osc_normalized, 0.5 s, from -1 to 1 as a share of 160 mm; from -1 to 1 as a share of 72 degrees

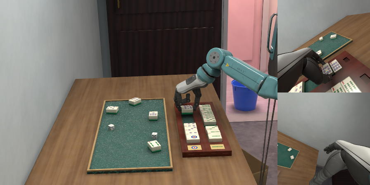R 470 24 1391, 0 0 -100, 100 0 0, 96, tips 15 -12 123, 21 106 124, 4 106 125. L 403 224 844, 7 -20 -98, -94 -35 0, 22, tips 15 -21 124, 16 -71 125, 7 -45 63. Base. Camera 33 1584 1424, 35 -87 -35, -93 -36 -5

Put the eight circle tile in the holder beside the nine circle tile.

[0.000, 0.000, 0.000, 0.000, 0.000, 0.000, -1.00, 0.000, 0.000, 0.000, 0.000, 0.000, 0.000, 0.000, 0.000, 0.000, 0.006, -0.010, -0.049, 0.000, 0.000, 0.000, 0.87, 0.000, 0.000, 0.000, 0.000, 0.000, 0.000, 0.000, 0.000, 0.000, 0.000, 0.000, 0.000]
